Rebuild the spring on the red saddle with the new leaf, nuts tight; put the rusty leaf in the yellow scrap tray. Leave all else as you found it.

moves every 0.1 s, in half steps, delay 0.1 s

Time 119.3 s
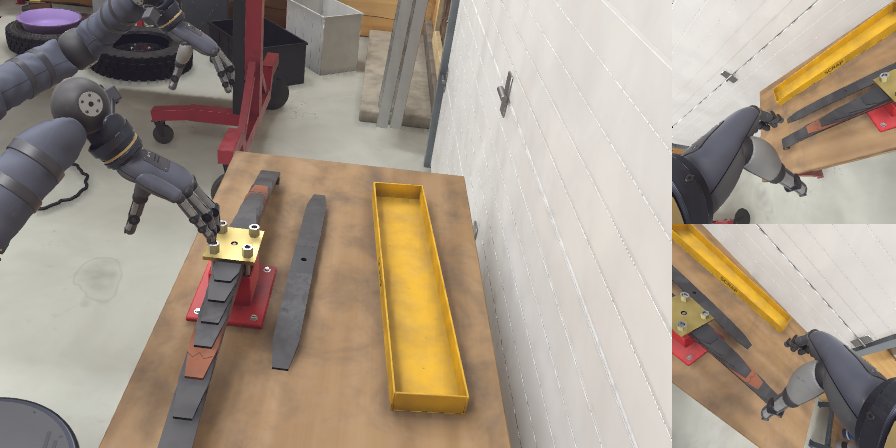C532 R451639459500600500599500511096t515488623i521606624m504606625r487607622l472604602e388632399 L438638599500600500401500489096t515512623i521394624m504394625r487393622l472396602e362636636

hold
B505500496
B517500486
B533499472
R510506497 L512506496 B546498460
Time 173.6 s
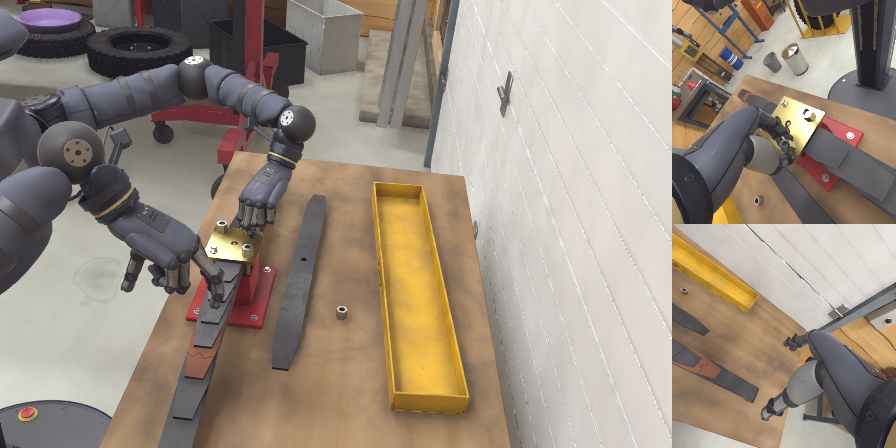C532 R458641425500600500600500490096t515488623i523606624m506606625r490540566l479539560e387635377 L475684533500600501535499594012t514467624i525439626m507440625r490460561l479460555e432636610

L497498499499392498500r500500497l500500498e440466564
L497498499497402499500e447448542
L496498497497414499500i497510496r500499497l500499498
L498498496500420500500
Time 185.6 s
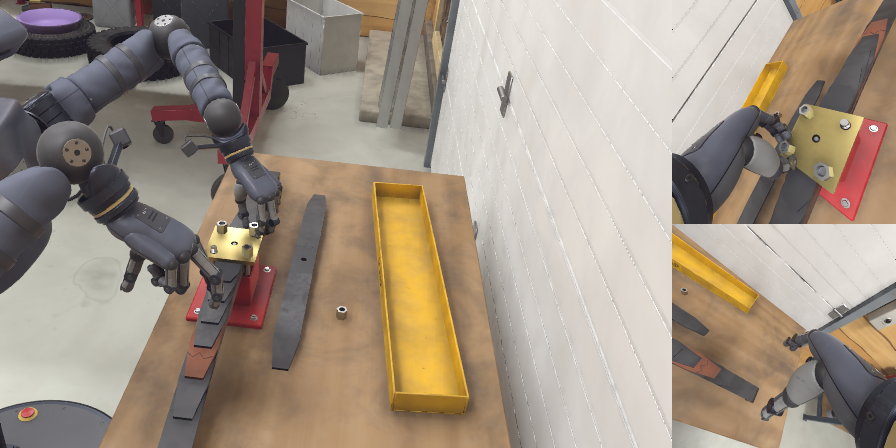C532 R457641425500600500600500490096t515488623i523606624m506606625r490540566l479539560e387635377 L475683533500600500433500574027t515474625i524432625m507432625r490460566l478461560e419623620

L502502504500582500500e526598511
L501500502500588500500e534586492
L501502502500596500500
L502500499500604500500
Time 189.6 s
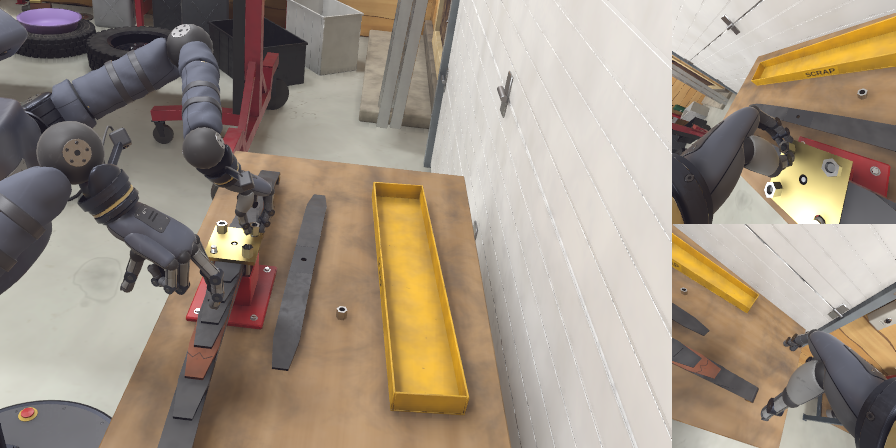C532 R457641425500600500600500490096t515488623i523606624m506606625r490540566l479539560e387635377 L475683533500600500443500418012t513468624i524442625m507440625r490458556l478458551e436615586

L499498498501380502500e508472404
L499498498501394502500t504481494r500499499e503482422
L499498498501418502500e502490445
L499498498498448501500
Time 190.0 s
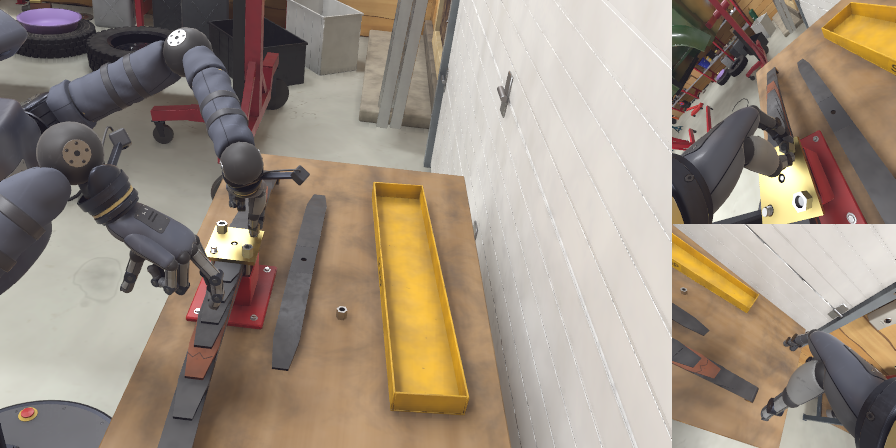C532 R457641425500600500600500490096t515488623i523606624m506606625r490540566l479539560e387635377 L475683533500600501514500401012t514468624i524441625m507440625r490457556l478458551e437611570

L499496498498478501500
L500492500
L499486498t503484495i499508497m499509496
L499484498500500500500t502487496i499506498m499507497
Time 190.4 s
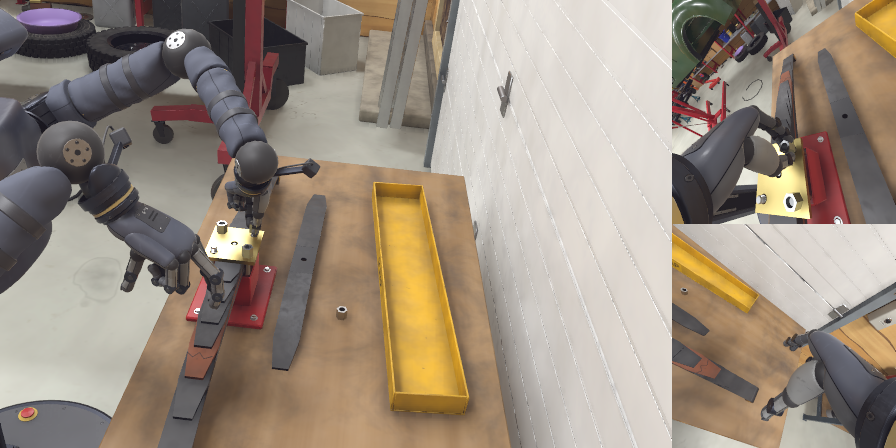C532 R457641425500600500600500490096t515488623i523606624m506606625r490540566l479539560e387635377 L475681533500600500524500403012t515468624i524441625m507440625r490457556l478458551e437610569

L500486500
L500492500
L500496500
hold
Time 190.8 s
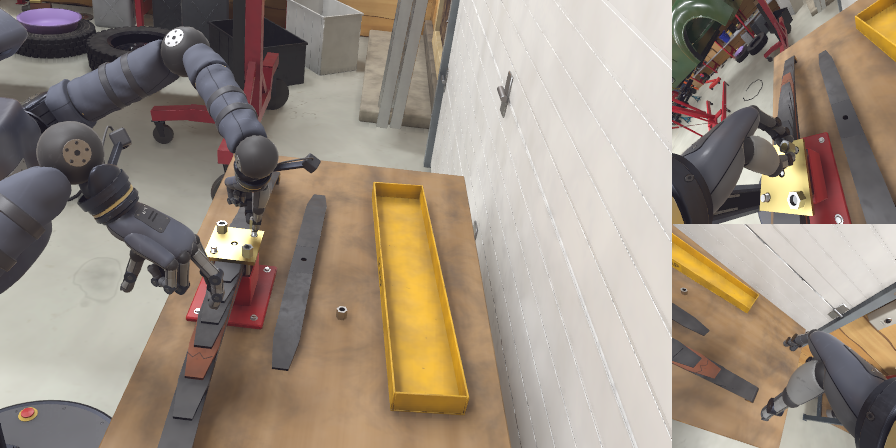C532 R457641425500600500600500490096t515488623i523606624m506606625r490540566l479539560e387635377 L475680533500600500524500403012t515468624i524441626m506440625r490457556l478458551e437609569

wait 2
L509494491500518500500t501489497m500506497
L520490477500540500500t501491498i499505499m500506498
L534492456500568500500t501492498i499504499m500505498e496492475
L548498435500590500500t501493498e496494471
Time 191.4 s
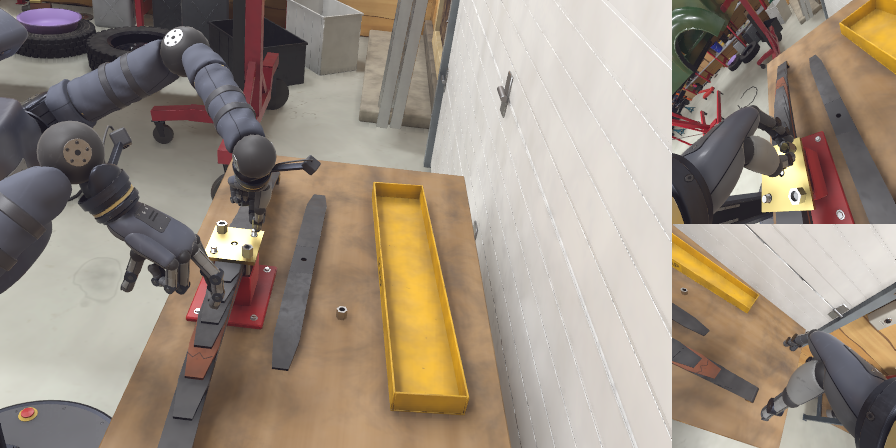C532 R457641425500600500600500490096t515488623i523606624m506606625r490540566l479539560e387635377 L478678529500600500505500400013t515469624i524441626m506440625r490457556l478458551e436609566

L562500419500602500500t501492498m500504498e501502470
L571506410500606500500e509516478
L576520407499606498500t501491497e522540491
L576540406499606498500m499505498
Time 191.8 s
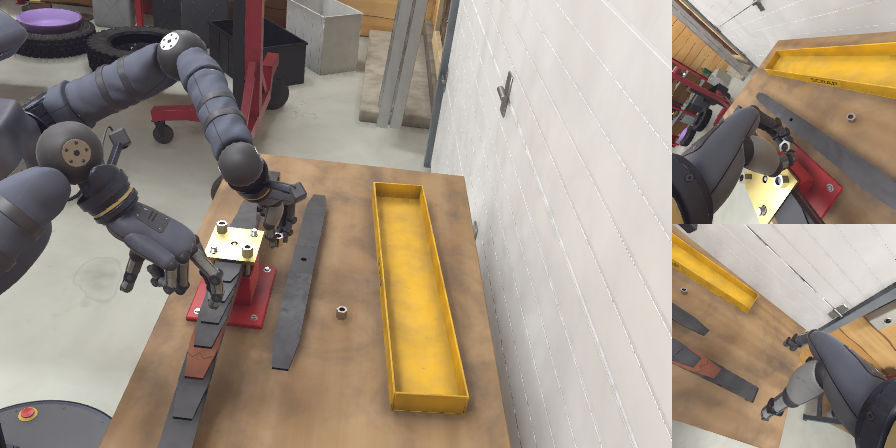C532 R457641425500600500600500490096t515488623i523606624m506606625r490540566l479539560e387635377 L491679512499600501436500423013t515469624i524441626m507440625r490457556l478458551e439612561

L576562406497608499500i499504498
L574578407497608499500e529572490
L570582413496602497500e527580486
L565580420496596497500e523588479
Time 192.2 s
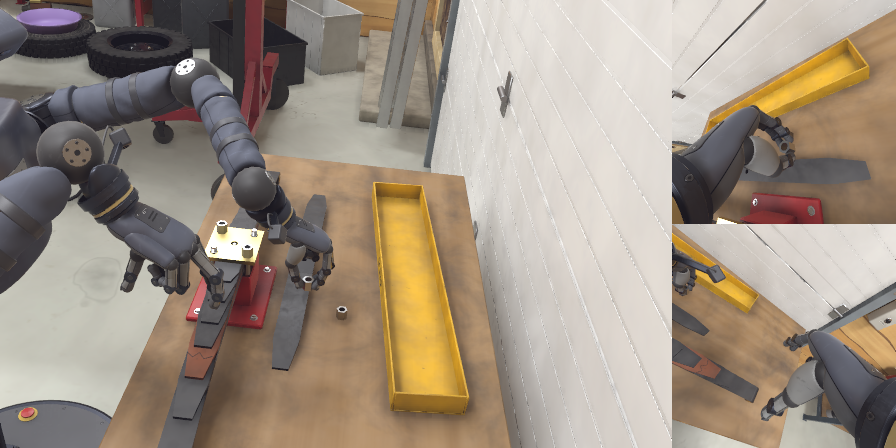C532 R457641425500600500600500490096t515488623i523606624m506606625r490540566l479539560e387635377 L507692493499600501401499490013t515469624i524441625m506440625r490457556l478458551e444627558

L552576435496586497500
L540574451496574497500
L531568464497560499500t500492498m500504498
L520560478499538498500
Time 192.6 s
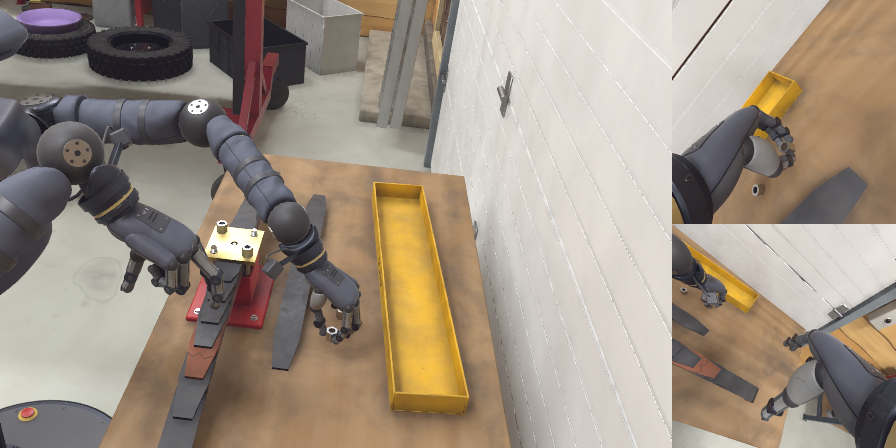C532 R458641425500600500600500490096t515488623i523606624m506606625r490540566l479539560e387635377 L517708480499600501412499548013t515469624i524441625m506440625r490457556l478458551e447647553

L508546489499520498500
L503528496t500493499m500504499
L500514500t500495499i499503499m500503499r500500501l501500501
Lr500500502
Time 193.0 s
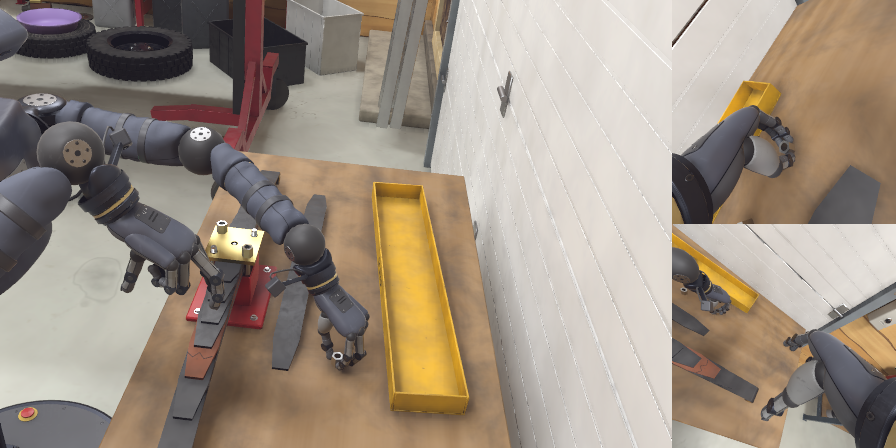C532 R457641425500600500600500490096t515488623i523606624m506606625r490540566l479539560e387635377 L519716478500600501419499559014t515469624i524441625m506440625r490457556l478458551e447653550

Lr500501502l501501502
hold
L500500500
Lt500496499i500502500m500502499
Lt500499500i500501500m500501500
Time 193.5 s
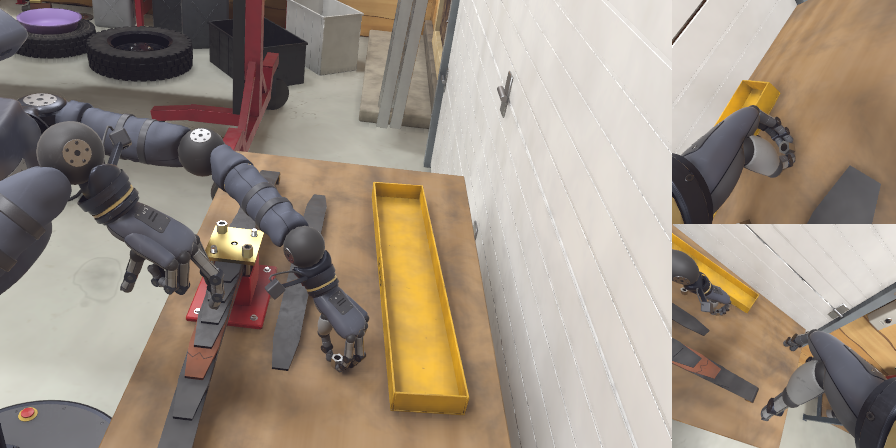C532 R457641425500600500600500490096t515488623i523606624m506606625r490540566l479539560e387635377 L519717478500600500419500559014t514469624i524441625m506440625r490458558l479459553e447653550

L500498500t500501500i500499500m500499500l500499499
L500492500t500503500i500497500m500497500
L500478500t500504500i500496500m500496500
L498456501500504500500t500506500i500492500m500493500r500500501l500501501
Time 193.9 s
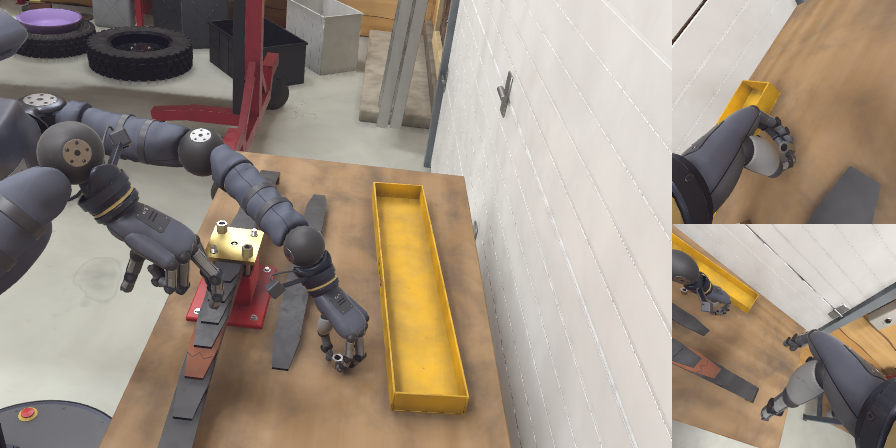C532 R457641425500600500600500490096t515488623i523606624m506606625r490540566l479539560e387635377 L519716477500600500419500559018t514472624i524439625m506438625r490458558l478459552e447652551

L494436505500518500500i500492500m500492500r500500503e500466522
L484420513500544500500t501503500r500500504l501503503
L476412523498568501500i500497500r500500504l501501505
L463414532498588501500r500500503l500501505
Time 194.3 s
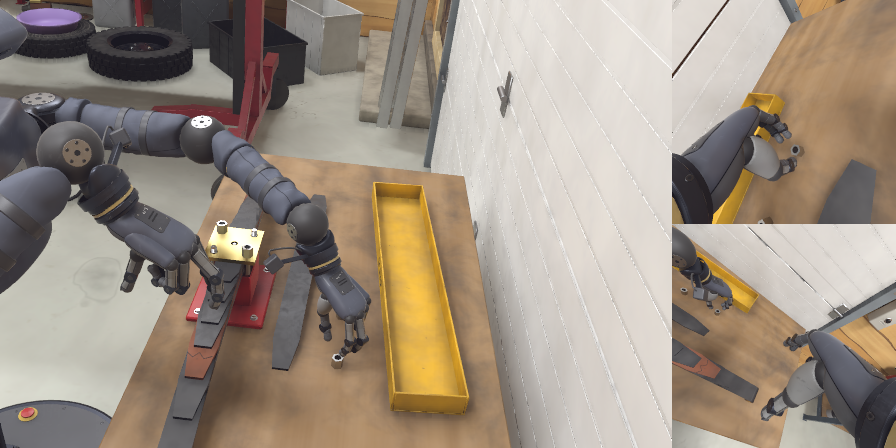C532 R457641425500600500600500490096t515488623i523606624m506606625r490540566l479539560e387635377 L517701479500600501434500575031t515477624i524431625m506430625r490458561l479461554e448647557

L455418539500598500500
L443420547501606502500r500500502l500500502
L431424555501610502500
L425442560501614502500r500501501
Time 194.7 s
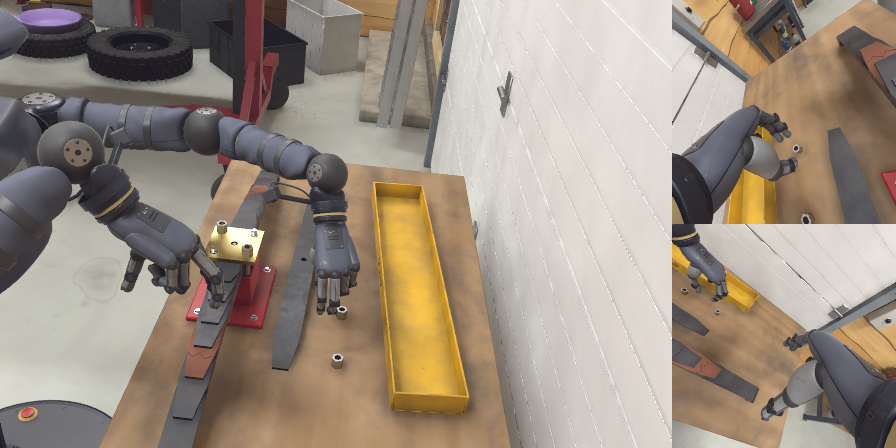C532 R457641425500600500600500490096t515488623i523606624m506606625r490540566l479539560e387635377 L507684488501600500500500600032t515477624i524430625m506429625r490458564l478461559e448645559

L423466564501614502500r500501501
L422486562502616504500l500500501e494488479
L425496560502612504500r500501501e496494488
L438500550502594504500e500494496
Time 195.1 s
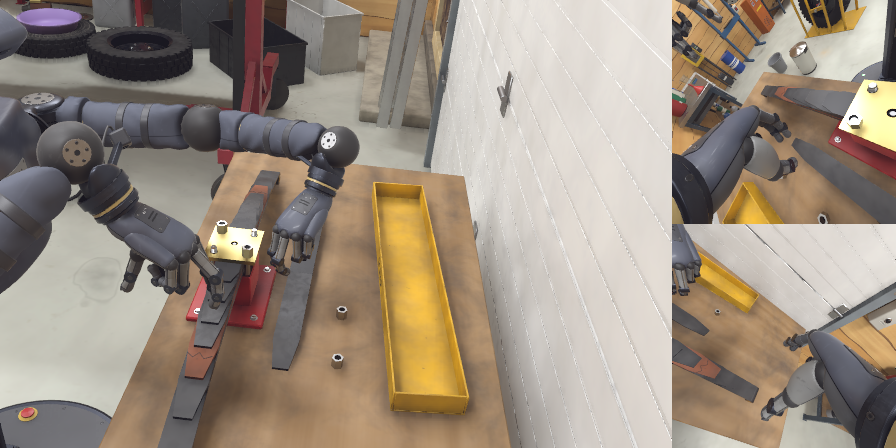C532 R457641425500600500600500490096t515488623i523606624m506606625r490540566l479539560e387635377 L491677501501600500574499568032t515477624i524430625m506429625r490459565l478461559e447642557

L451500541503576501500e499472507
L459502534503568501500e493448508
L462502531503568501500e488432499
L465502529502572504500e481424485
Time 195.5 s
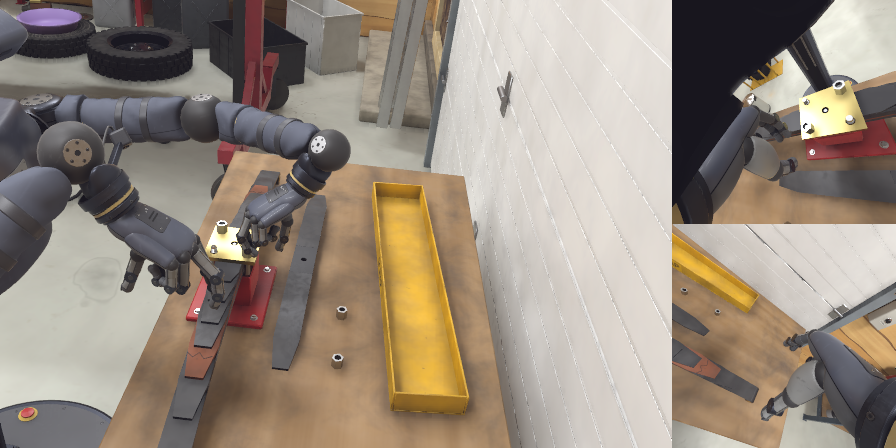C532 R457641425500600500600500490096t515488623i523606624m506606625r490540566l479539560e387635377 L481677509501600499598499517032t515477624i524430625m506429625r490460566l478461560e446633559

L469500527501576502500e478426480
L475504522501566502500e482450487
L480512517501554502500e491476496
L488524511500534500500e501500506
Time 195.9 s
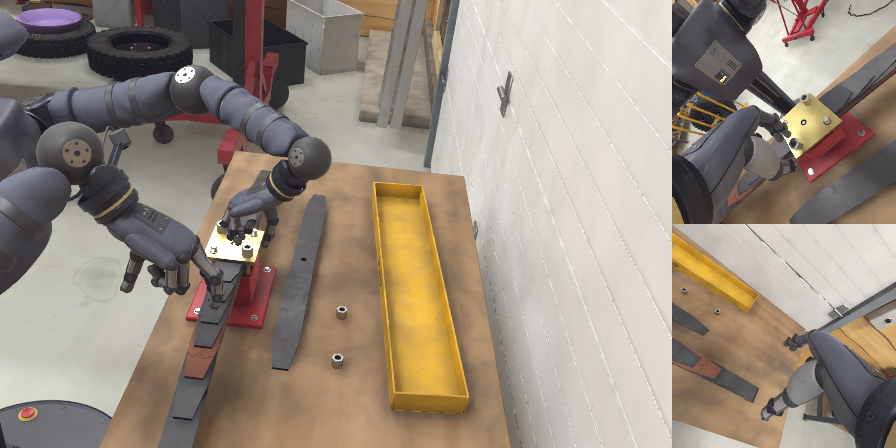C532 R457641425500600500600500490096t515488623i523606624m506606625r490540566l479539560e387635377 L474678514500600500593500464032t515477624i524430625m506429625r490460566l478461560e442622556

L496534504e508516507
L501532502
L502520499
L500508500
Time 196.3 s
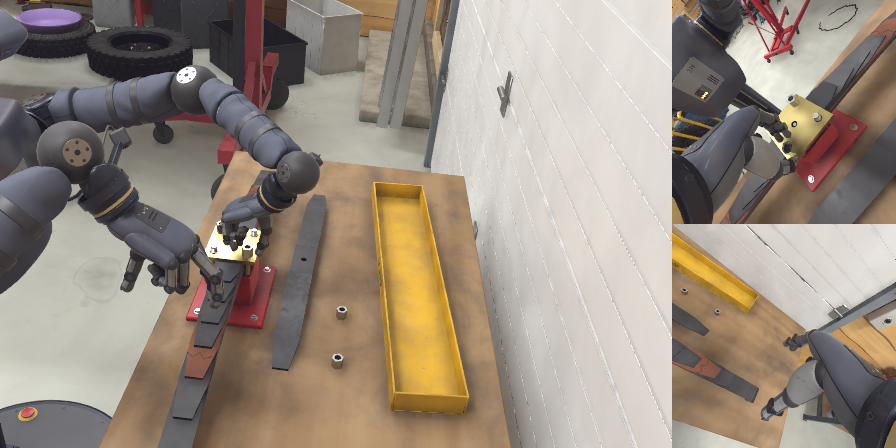C532 R458641425500600500600500490096t515488623i523606624m506606625r490540566l479539560e387635377 L474684515500600500591500458032t515477624i524430625m506429625r490460566l478461560e444625557

hold
hold
hold
Lt500495500i500505500m500505500
hold
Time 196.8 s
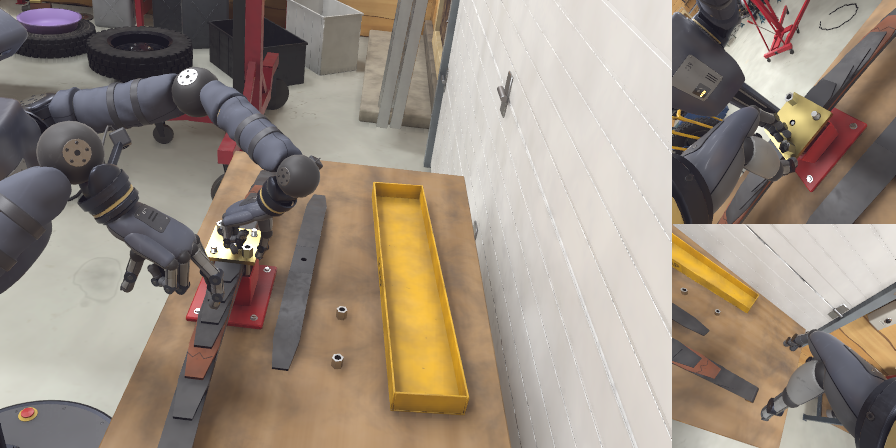C532 R457641425500600500600500490096t515488623i523606624m506606625r490540566l479539560e387635377 L474685515500600500591500458032t515477624i524430625m506429625r490460566l478461560e444625558

Lt500495500i500505500m500505500
Lt500495500i500506500m500505500
L500500500t500496500i500505500m500505500
Lt500496500i500506500m500505500
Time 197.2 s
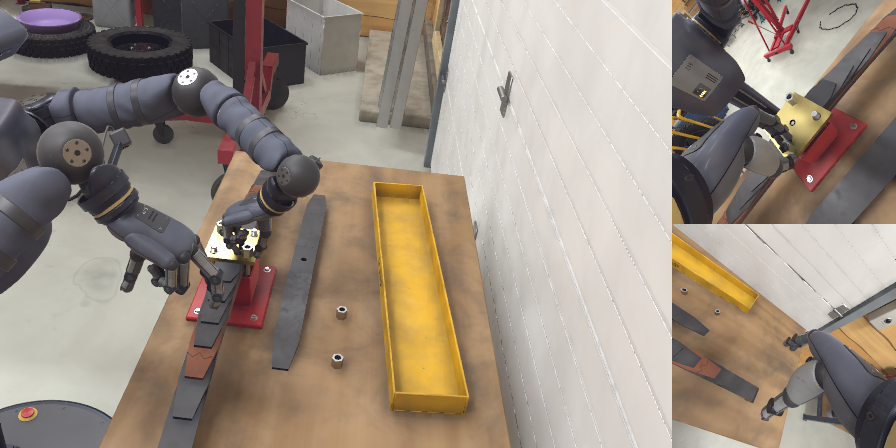C532 R457641425500600500600500490096t515488623i523606624m506606625r490540566l479539560e387635377 L474684515500600500591500458019t515470625i524437626m506436626r490460566l478461560e444625558

Lt500495500i500501500m500505500
Lt500499499i499503499m500501499
Lt501488496i498508497m500505497r500500499l501500498
Lt502480492i498513495m500509495r500500497l501500497
L500500500500498500500i498512496
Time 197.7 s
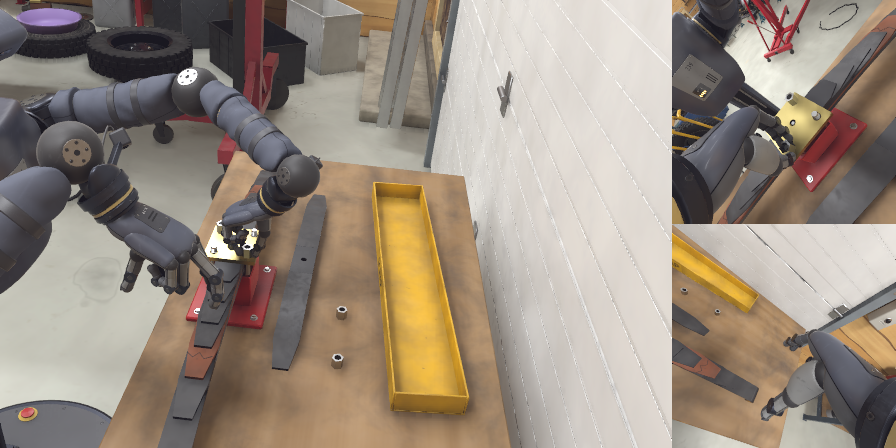C532 R457641425500600500600500490096t515488623i523606624m506606625r490540566l479539560e387635377 L474685515500600500591500458013t515467624i524439626m506440625r490460565l479461559e444625558

L500498500500488500500t502482494m500508497r500500497l501500497
L498498501500472500500r500500497
L499498503500454500500l501500498
L499498503500440500500r500500497l500500498
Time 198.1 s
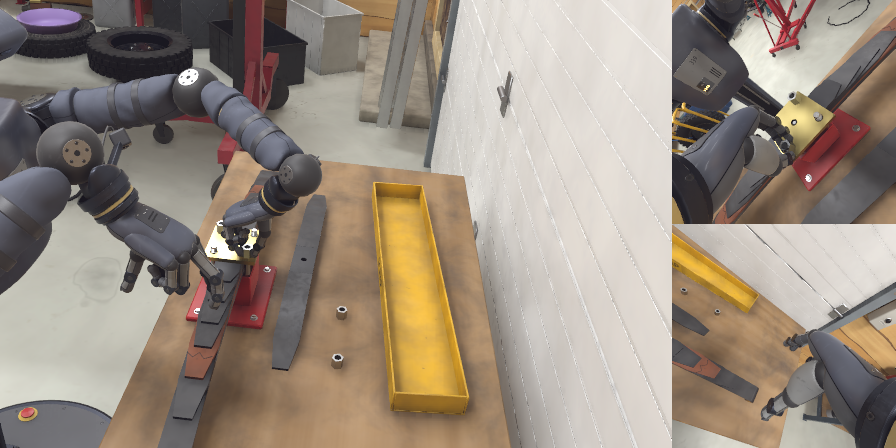C532 R457641425500600500600500490096t515488623i523606624m506606625r490540566l479539560e387635377 L473685515500600500596500472012t515467624i524440625m506441625r491460561l480461556e444626561

L499498503500434500500t503481493l500500498e505516554
L499498503500432500500t504479492i498512496m499508496r500500497l500500498
L499498503500432500500t504477491i497513495m499510495r499499498l500499498
L498498501500434500500t505474490i497514495m499511495e493508566
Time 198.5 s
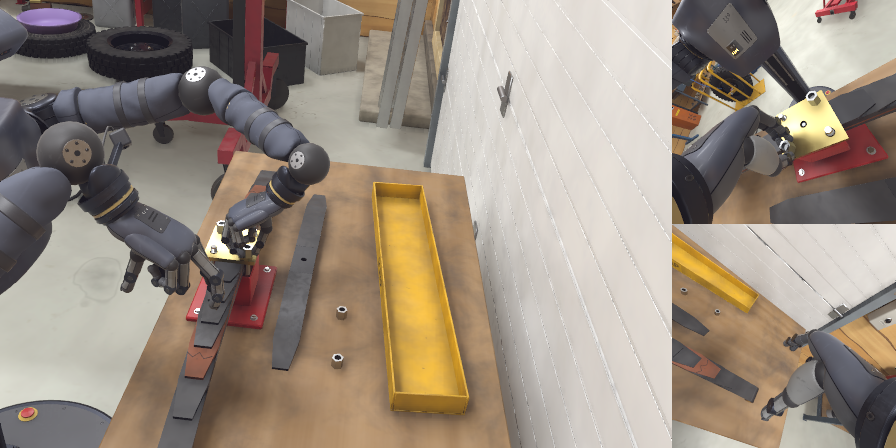C532 R458641425500600500600500490096t515488623i523606624m506606625r490540566l479539560e387635377 L474685515500600500598500519011t514467624i524440625m506441625r491460558l479461553e444628572

L498498501498434501500t506474489i497515494r499499499e492520573
L498498501498432501500r500499499l500499499e490526577
L498498501500432500500
L498498501500434500500
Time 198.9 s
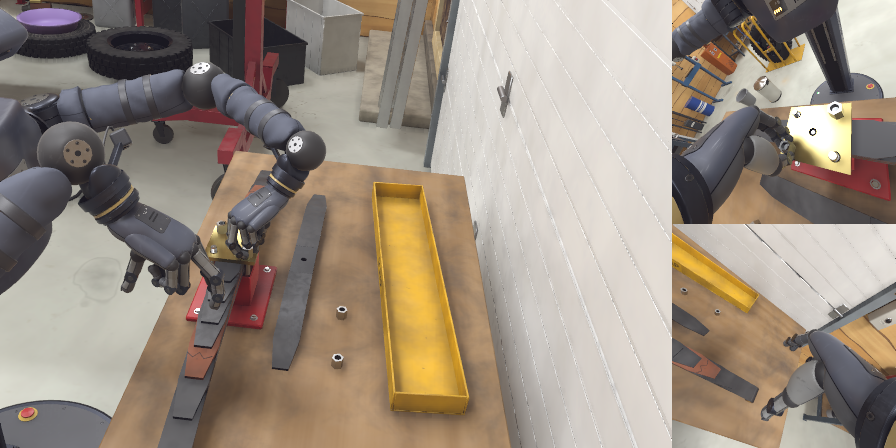C532 R458641425500600500600500490096t515488623i523606624m506606625r490540566l479539560e387635377 L474684515499600500577500564010t514466624i524440625m505442624r490459557l478459552e442632587

L496498502499434498500r500499499l500499499
L496498502499438498500e472478555
L496498502500452500500
L497498499500470500500
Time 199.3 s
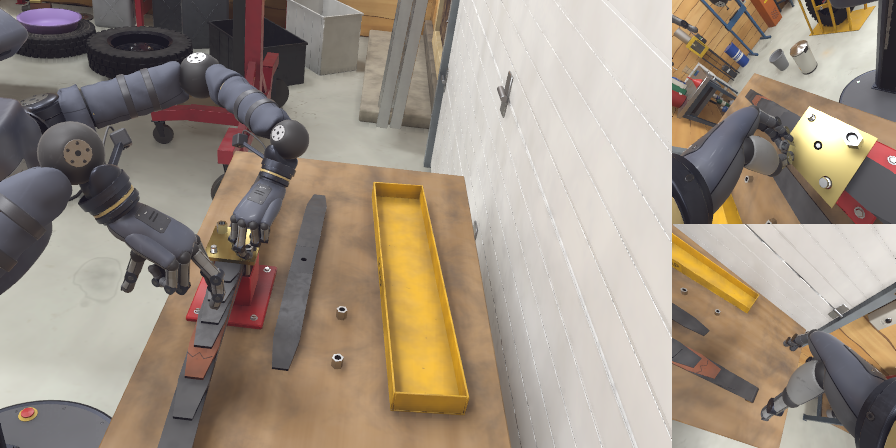C532 R458641425500600500600500490096t515488623i523606624m506606625r490540566l479539560e387635377 L474684515500600500541500591010t514466624i524440625m505442625r490458556l478458551e437629597

L497498499500486500500
hold
hold
L497498499502484499500t506476490m501509496r500499500
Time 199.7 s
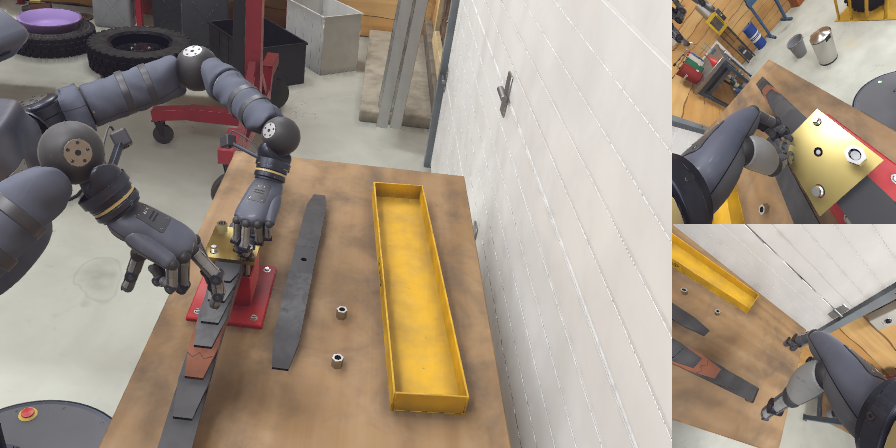C532 R458641425500600500600500490096t515488623i523606624m506606625r490540566l479539560e387635377 L474684515499600500532501595010t514466624i524440625m505442624r490458556l478458551e436628599

L498498501502464499500t505480492i497513495m501506497
L498500501500444500500t505479492m500507497e472462528
L498500501500428500500m500507497
L497498499502418499500t504480493m500506497
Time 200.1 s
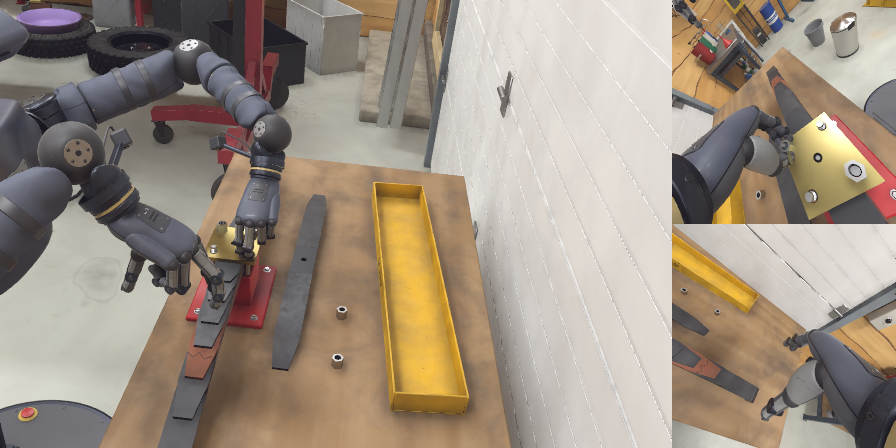C532 R458641425500600500600500490096t515488623i523606624m506606625r490540566l479539560e387635377 L474684515499600500502500600011t515466624i524439626m506442624r490457556l478458551e431621603

L497500499502414499500e454398481
L496500497500422500500
L496498497499438498500t504481493i498512496m500505498e455390429
L497498499500450500500
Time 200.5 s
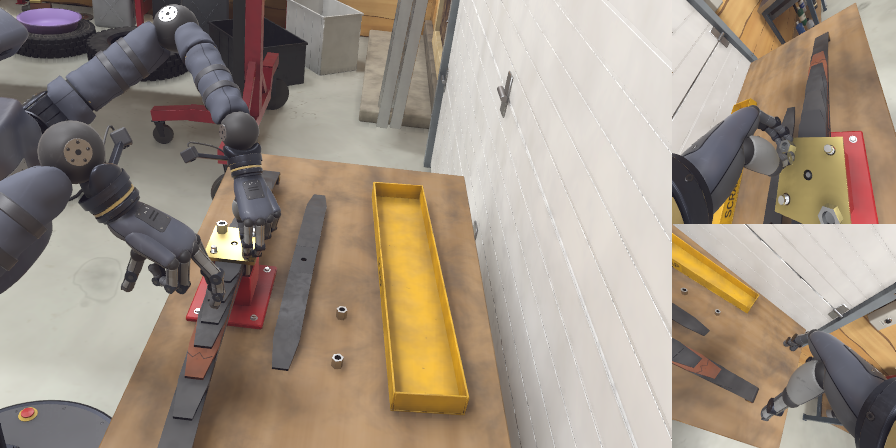C532 R457641425500600500600500490096t515488623i523606624m506606625r490540566l479539560e387635377 L473684515499600500447500585011t514467624i524440625m506442624r490457556l478458551e422600596

L497500499502456499500e468434433
L497500499502456499500e482464455
L497500499502454499500e488476463
L499500498500446500500t506482494e490478458
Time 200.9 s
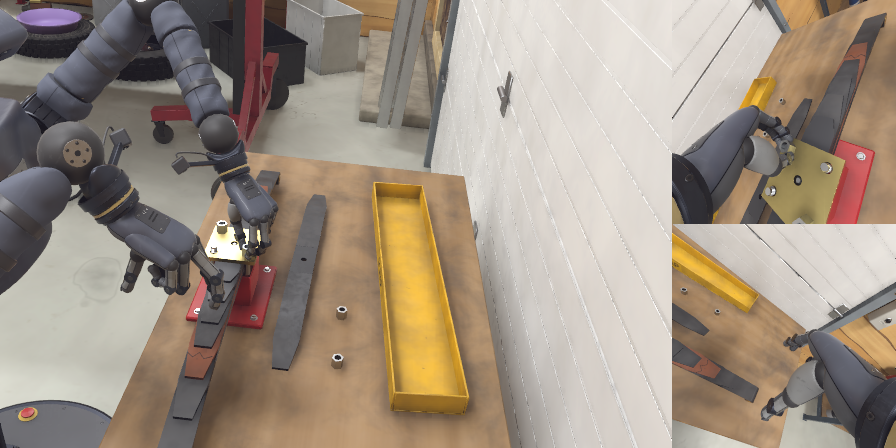C532 R458641425500600500600500490096t515488623i523606624m506606625r490540566l479539560e387635377 L473684515500600500422500562011t514466624i524440626m506441625r490457556l478458551e417590585

L499500498502440499500e500488464
L499500498502434499500e512504476
L501500497500420500500e531522477
L501500497500402500500e550538470
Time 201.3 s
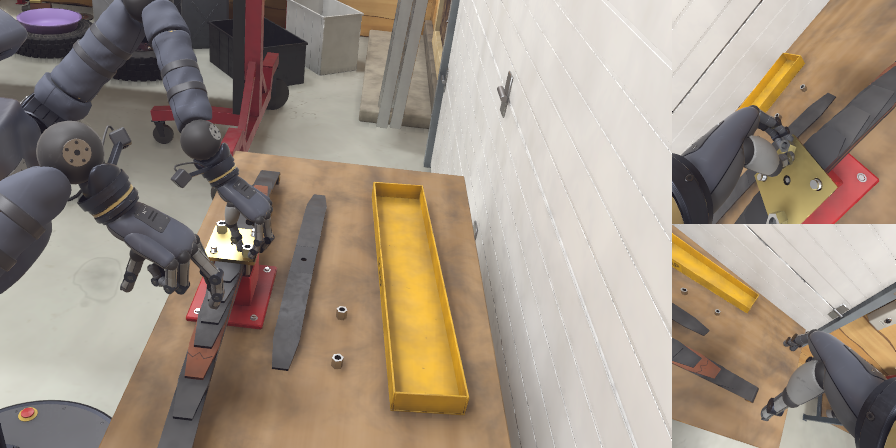C532 R457641425500600500600500490096t515488623i523606624m506606625r490540566l479539560e387635377 L473684515500600499401500513011t515467624i524440626m506441625r490457556l478458551e420591580

L501498497502390499500e558550455
L502500495503388501500e561558444
L503500496501388502500e548550431
L501500497501386502500
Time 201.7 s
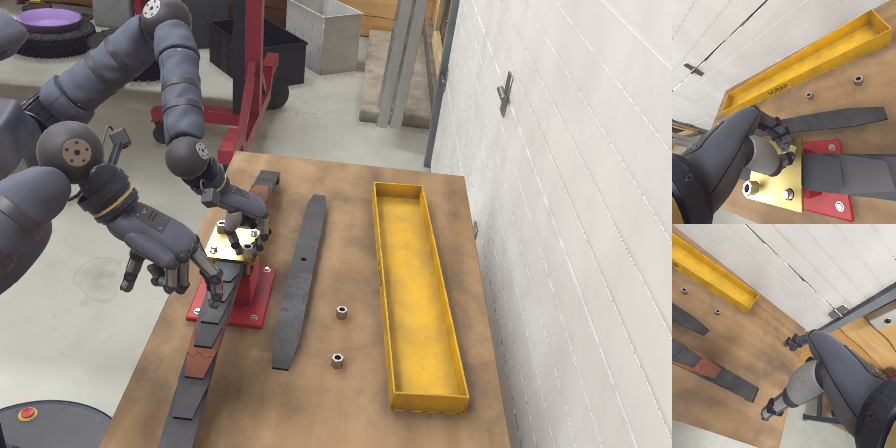C532 R457640425500600500600500490096t515488623i523606624m506606625r490540566l479539560e387635377 L473684515500600499416500446011t514467624i524440626m506441625r490457556l478458551e431601569

L501500497503386501500
L503500496503388501500
L504500498500388500500e518536439
L502500499500388500500t506481493
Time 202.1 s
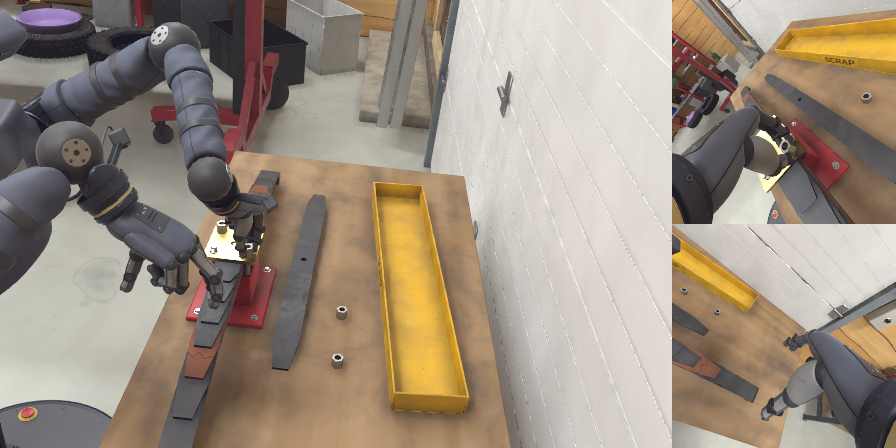C532 R457641425500600500600500490096t515488623i523606624m506606625r490540566l479539560e387635377 L473684515500600500482500402011t514467624i524440626m506441625r490457556l478458551e435607554

L502500499501406502500
L504500500501430502500e510524479
L503498501500460500500
hold
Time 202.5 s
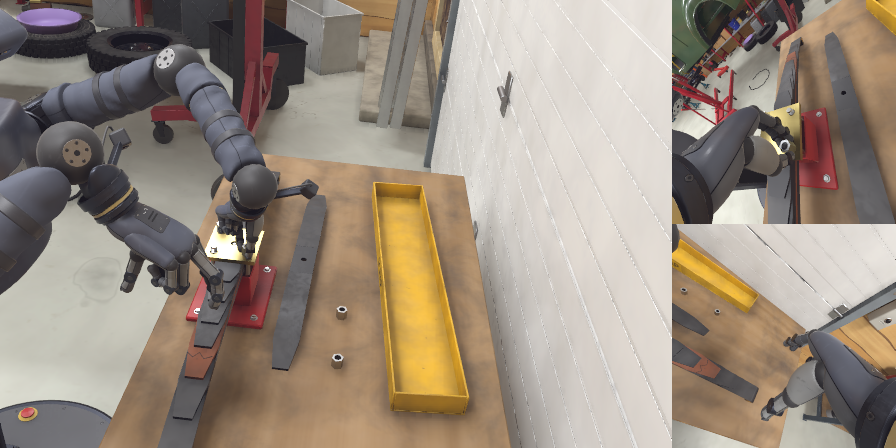C532 R457641425500600500600500490096t515488623i523606624m506606625r490540566l479539560e387635377 L473684515500600500542500409011t515466624i524440626m506441625r490457556l478458551e437612550

hold
L503500501500504500500t505484495i498511496m500505498
L503500501500510500500t502493498i499505498m500502499
L503500501500518500500t500501500i500499500m500499500
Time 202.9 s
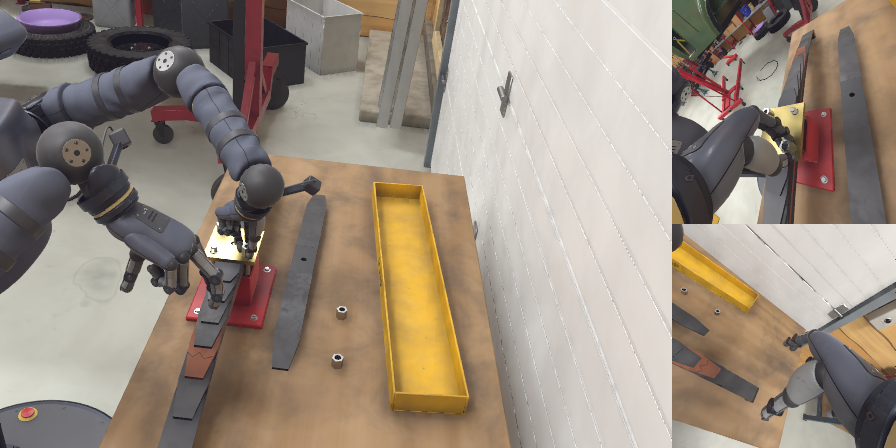C532 R457641425500600500600500490096t515488623i523606624m506606625r490540566l479539560e387635377 L473684515500600500543500410011t515467624i524439626m506441625r490457556l478458551e437612550

L503500501500528500500t500502500i500498500m500498500
L503500501500544500500t500503500i500497500m500497500e497492515
L500500500500562500500t500504500i500497500m500496500
L500500500501586502500t500505500i499495500m500494500r500500503l500501503
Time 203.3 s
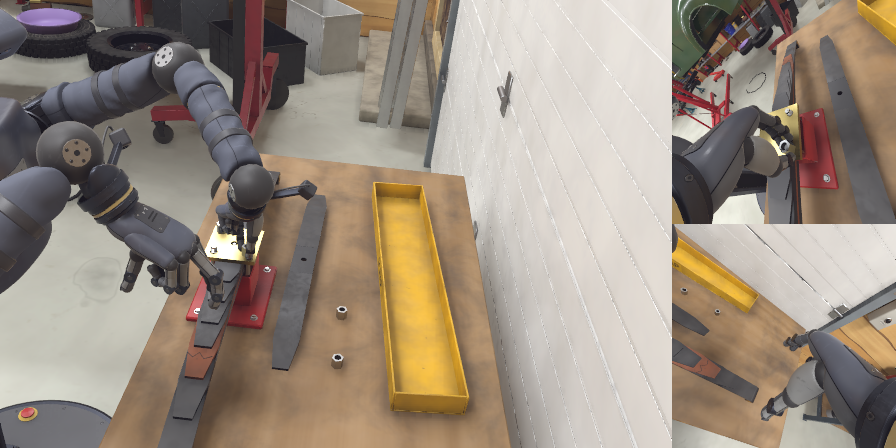C532 R457641425500600500600500490096t515488623i523606624m506606625r490540566l479539560e387635377 L473684515501600500512500401019t515470624i525436626m506437625r490457556l478458551e436610553

L500498500501604502500m500494500r500501504
L498498501500612500500m500496500r500502507l501502506e493480571
L496500502500612500500m500499500l500501503e498494589
L499500503500612500500r499499503
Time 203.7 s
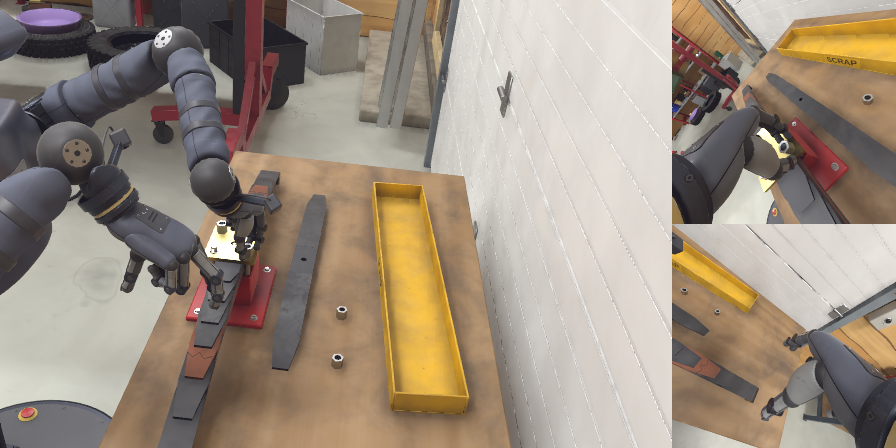C532 R457641425500600500600500490096t515488623i523606624m506606625r490540566l479539560e387635377 L473684515500600500446500416027t515474624i524432626m506432625r490459562l478460555e435606566

L501500502500612500500r500500502l500500502
L498498501500612500500r500500502e484506605
L498500501500612500500i500501499
L499500503498610501500r500501501l501500502e477530606
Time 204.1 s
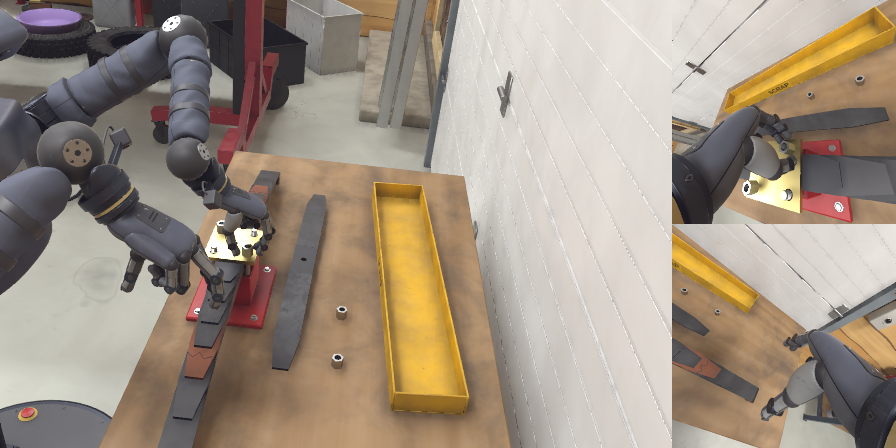C532 R457641425500600500600500490096t515488623i523606624m506606625r490540566l479539560e387635377 L473684515500600500402500483027t515474624i524432626m506432625r490459565l478460558e432608588

L502502504498606501500r500501501
L502500504500596500500
L503500501500584500500e490536555
L503500501498578501500
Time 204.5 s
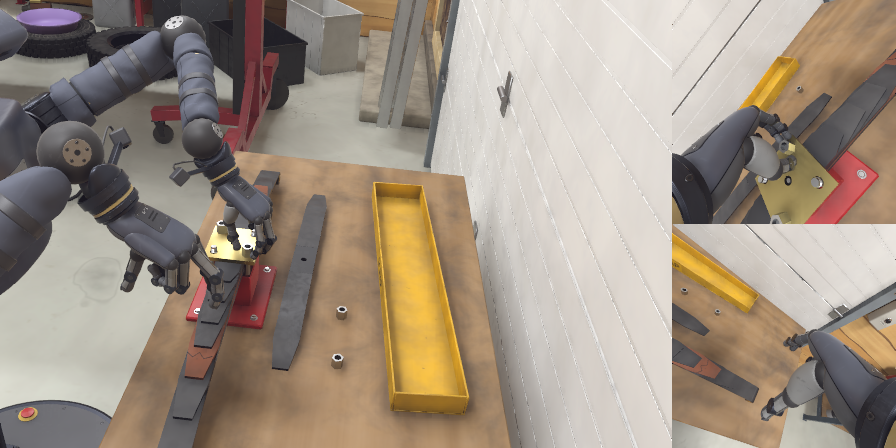C532 R457641425500600500600500490096t515488623i523606624m506606625r490540566l479539560e387635377 L473684515500600501420499560026t515474624i524433625m506432625r490460566l479460559e428616604

L503500501498576501500
L503500501498576501500
L503500501500576500500
L501502502500582500500
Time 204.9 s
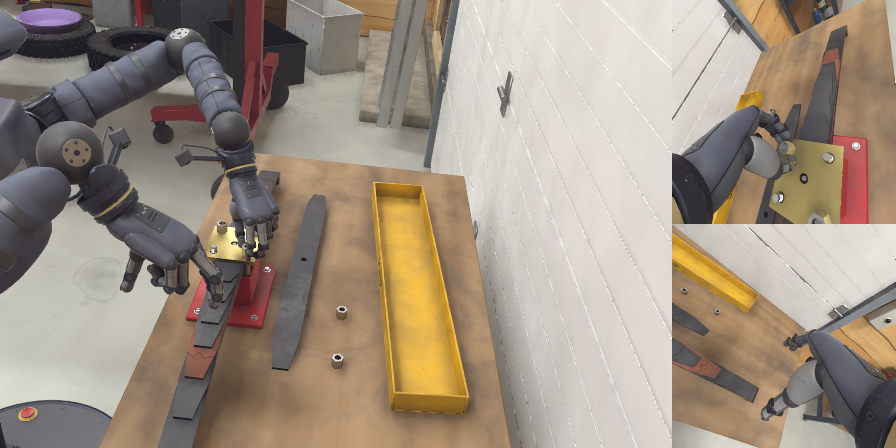C532 R457641425500600500600500490096t515488623i523606624m506606625r490540566l479539560e387635377 L473684515499600500457500590026t515474624i524433625m506432625r490460566l479460559e431627609

L500502500499588498500
L500500500499596498500
L500500500500606500500e542536436
L502500499500612500500
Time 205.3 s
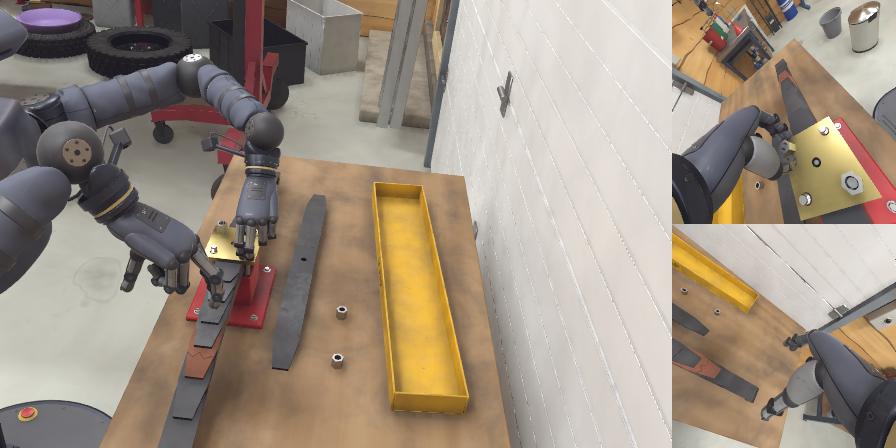C532 R457641425500600500600500490096t515488623i523606624m506606625r490540566l479539560e387635377 L473684515500600500521500598026t515474624i524433625m506432625r490460566l479460559e438638601

L501500497500614500500
L499502498502614499500e537508392
L499502498502614499500
L502498499502600499500
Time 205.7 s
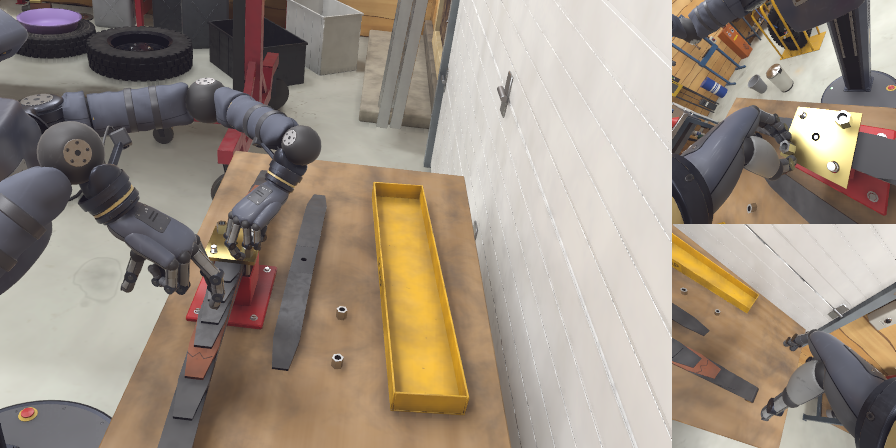C532 R458641425500600500600500490096t515488623i523606624m506606625r490540566l479539560e387635377 L474684515500600499586501551026t515474624i524433625m506432625r490460566l479460559e446641579

L500498500502578499500e509488426
L501500502503550496500
L501500502503522496500
L501500502502506499500
